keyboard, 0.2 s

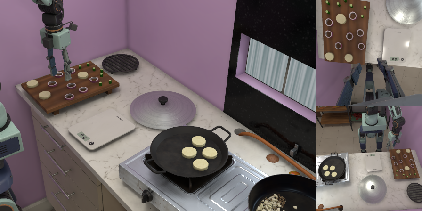R -361 893 1488, 2 100 0, 86 -2 -52, 59. Base. Camera 1101, 1 57 82, 100 -2 0

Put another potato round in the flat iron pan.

> a37 f12 w29 q6
